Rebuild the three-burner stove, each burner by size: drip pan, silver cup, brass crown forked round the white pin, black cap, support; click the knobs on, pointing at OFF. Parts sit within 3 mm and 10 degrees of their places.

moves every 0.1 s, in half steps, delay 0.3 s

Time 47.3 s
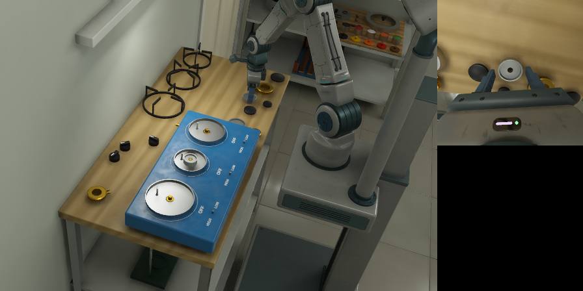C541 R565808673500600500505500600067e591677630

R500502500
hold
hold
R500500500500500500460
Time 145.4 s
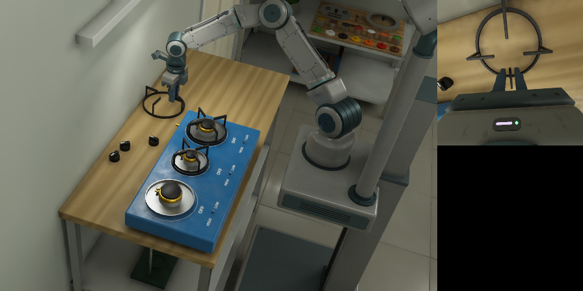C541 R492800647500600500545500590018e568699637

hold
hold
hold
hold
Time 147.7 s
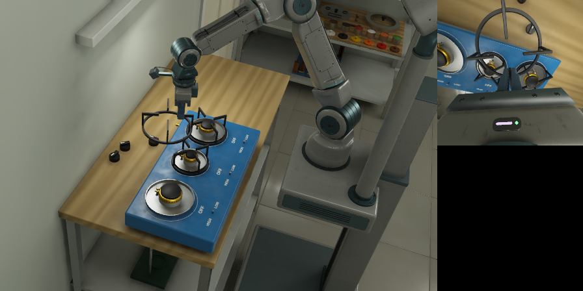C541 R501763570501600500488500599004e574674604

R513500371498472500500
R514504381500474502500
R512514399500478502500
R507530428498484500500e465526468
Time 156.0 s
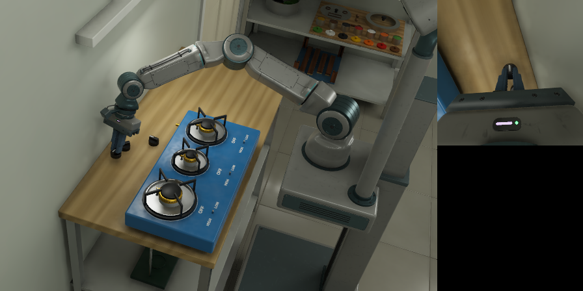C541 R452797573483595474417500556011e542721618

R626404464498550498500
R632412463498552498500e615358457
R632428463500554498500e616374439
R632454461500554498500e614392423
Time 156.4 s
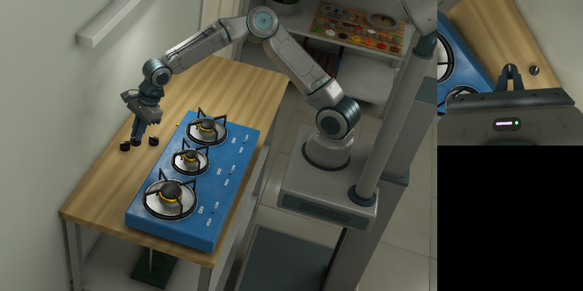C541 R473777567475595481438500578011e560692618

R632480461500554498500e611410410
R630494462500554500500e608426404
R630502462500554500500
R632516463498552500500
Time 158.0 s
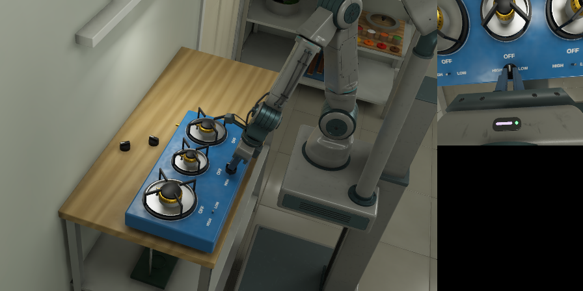C541 R543785549470595510530500595011e599660580

R500502500
R500506500
R500508500
R500508500
R500510502
R500510502
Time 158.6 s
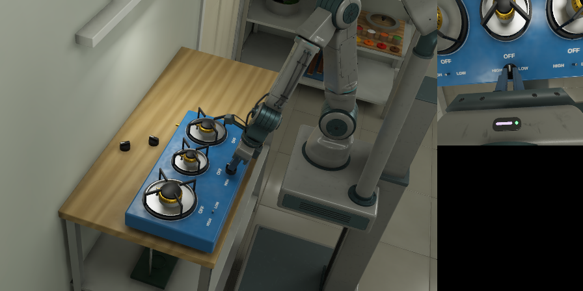C541 R543786549470595509530500595011e598660580

R500510500
R500508500e483506506
R500510500e483506506
R500510500
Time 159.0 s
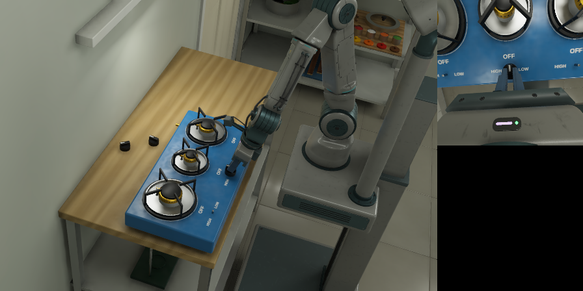C541 R542788549470595509530500595011e596661580

hold
hold
R500508500
R500514500
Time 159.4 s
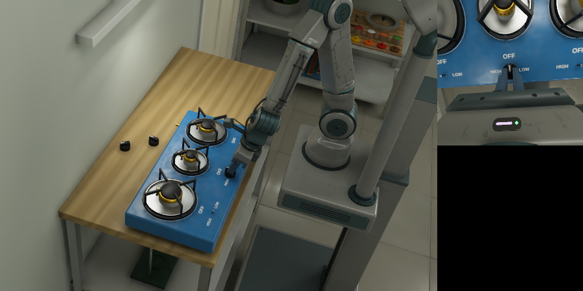C541 R542789549470595510530500595011e594662581

R500518500
R500522500
R500524500
hold
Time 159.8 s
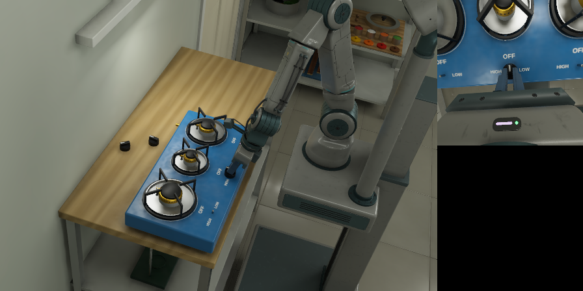C541 R542789549470595510530500595011e593662581

R500526500
R500524500
R502518500
R502512500
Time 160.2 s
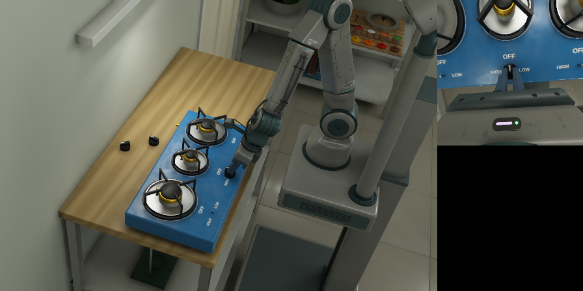C541 R542789549469594510530500595011e593662581

R502504500
R502500500
R502498500
hold
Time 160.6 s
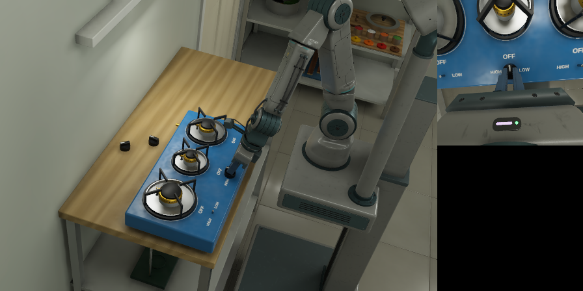C541 R542789549469595510530500595011e594662581

hold
R500500500500500500500
hold
hold
hold
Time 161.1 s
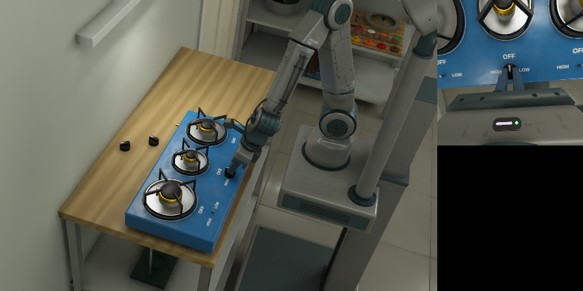C541 R542789549469595510530500595011e594662581

R500500500500500500513
hold
hold
hold
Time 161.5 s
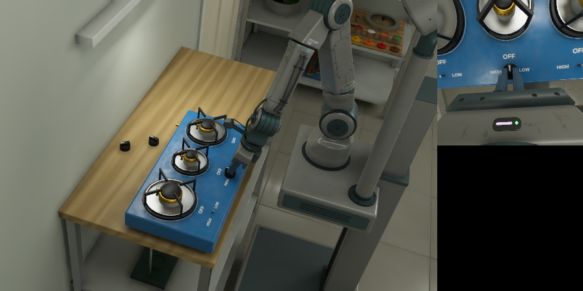C541 R542789549469595510530500595012e594662581

hold
R500492502
R500482502500500498500
R491460507498502496500
R480438516499502494500
R459432532497502492500
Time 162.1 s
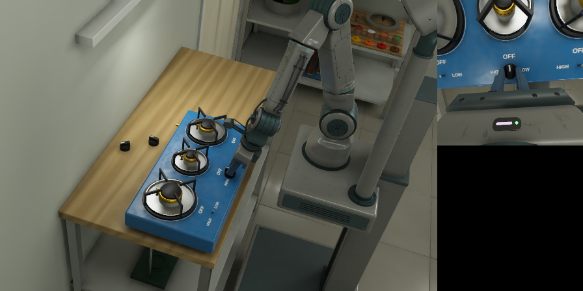C541 R542788549469595510530500595024e596661581

R439442548497504490500
R417464564495504485500
R406486575494506481500
R400500581492506481500
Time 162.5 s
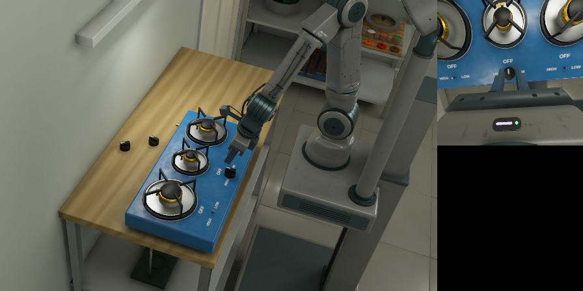C541 R538778552473596509532500595024e604659582

R398506583494506481500e405550585
R400516581494506483500e404562583
R400530581494506483500e402574575
R398548581494506483500e399586565
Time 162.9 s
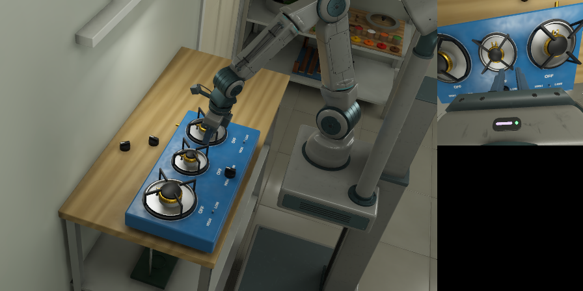C541 R517773568487599505536500593024e587666599

R400562577494506483500e398598556
R409572572494506483500
R419574565493506485500
R439566546495504491500
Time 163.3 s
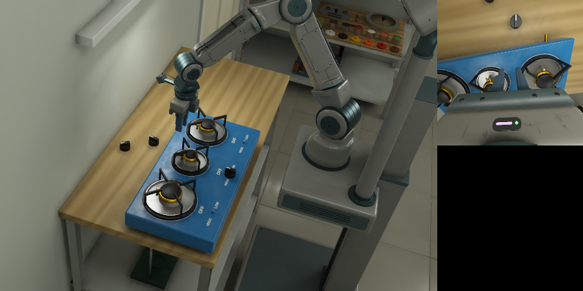C541 R496780585501600500540500592024e566684613

R459552528496502496500
R481532512
R492518503
hold
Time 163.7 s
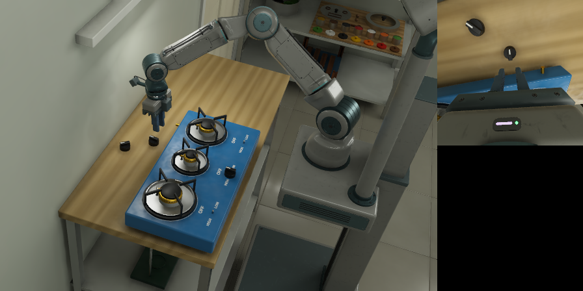C541 R480795596510599495543500590024e552702618

hold
hold
R500504500
R502508500
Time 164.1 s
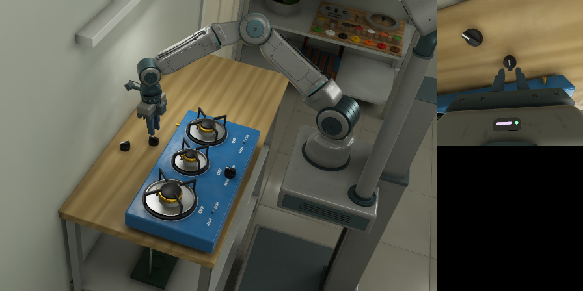C541 R479798597511599495543500590024e551703618

R502520500500498502500
R500528500500496502500
R500534500
R500532498
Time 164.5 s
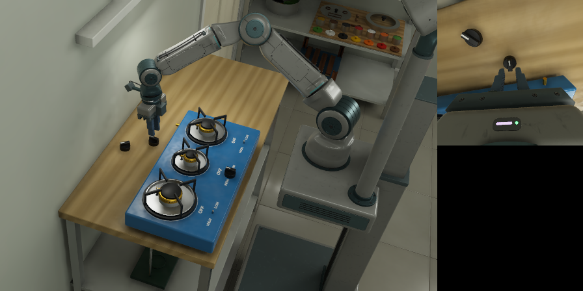C541 R479800597510599495542501591024e550704618

R500524500
R500514500
hold
hold
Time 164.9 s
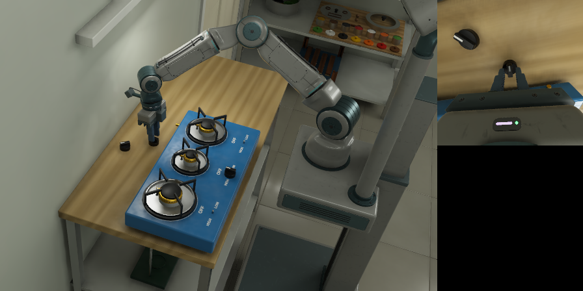C541 R479806597510599495541501591024e549707618

hold
R500500500500500500476
hold
hold
hold
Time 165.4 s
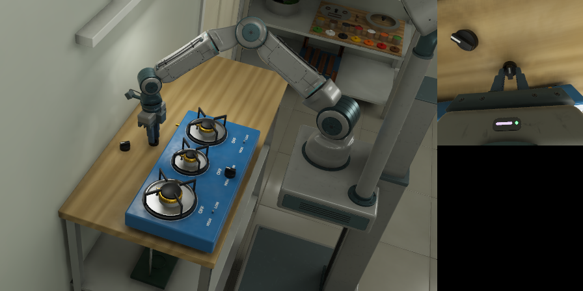C541 R479807597510599495541501591024e548707618

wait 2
R500492500
R500480500e506494505
R500454500e514480501
R504430500e522466498
